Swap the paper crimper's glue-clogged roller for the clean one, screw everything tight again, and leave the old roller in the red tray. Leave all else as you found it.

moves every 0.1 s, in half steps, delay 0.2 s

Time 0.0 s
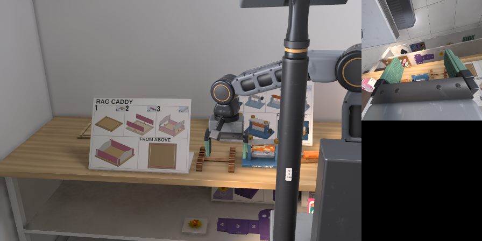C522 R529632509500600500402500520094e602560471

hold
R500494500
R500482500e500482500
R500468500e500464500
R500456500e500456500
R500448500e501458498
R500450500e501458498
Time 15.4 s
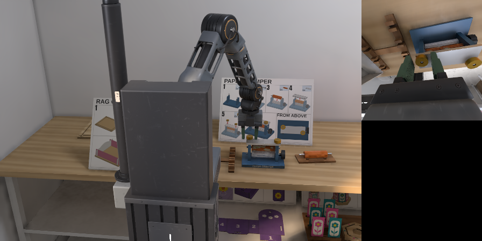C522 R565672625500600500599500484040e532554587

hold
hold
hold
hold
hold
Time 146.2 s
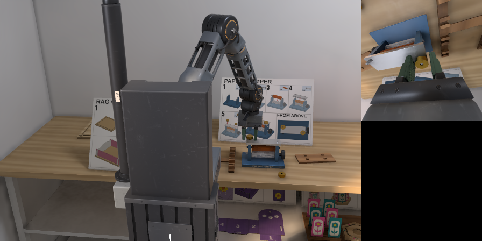C522 R565673625500600500400500501035e532554587

R500500500500382500500
R500500500500382500500
R500500500500382500500
R500500500500384500500
R500500500500392500500
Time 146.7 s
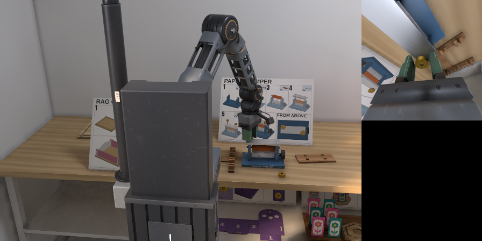C522 R565673625500600500456500410035e532555587

R500500500500404500465
R500500500500438500500
R500498500500472500500
hold
R500500500500498500500
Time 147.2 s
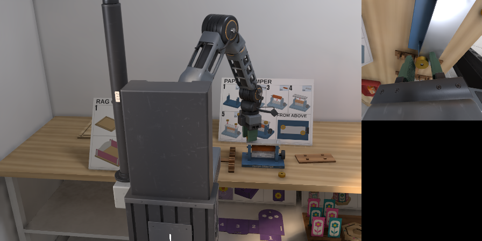C522 R565673625501600500536500407035e532554587

hold
hold
hold
hold
R500500500500538500500
R500500500500576500500
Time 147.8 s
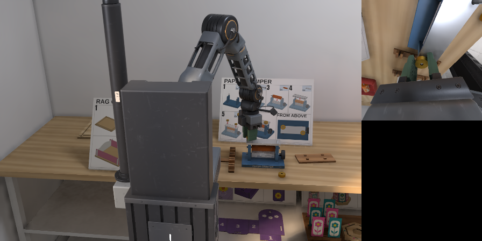C522 R565673625501600500538500407026e532554587

R500500500500596500500
R500500500500606500500
R499500502500614500500
R499500502500614500500
R499500502500612500500
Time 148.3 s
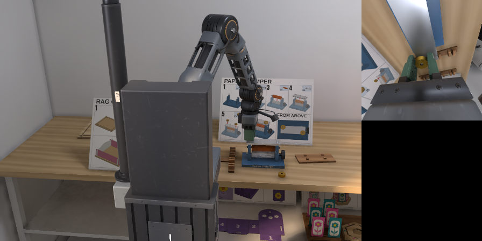C522 R565673625500600500450500414026e532554587

R499500502500612500500
R499500502500612500500
R500500503500614500500
R502500501498614499500
R502500501498612499500
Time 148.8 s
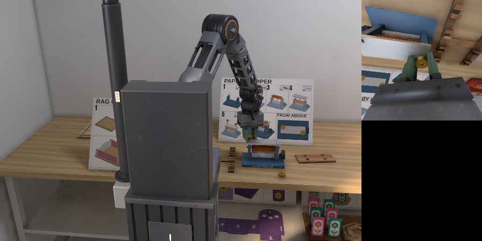C522 R565673625500600500400500504026e532554587

R502500501500612500500
R502500501501612498500
R502500501498614499500
R502500501498614499500
R502500501498614499500
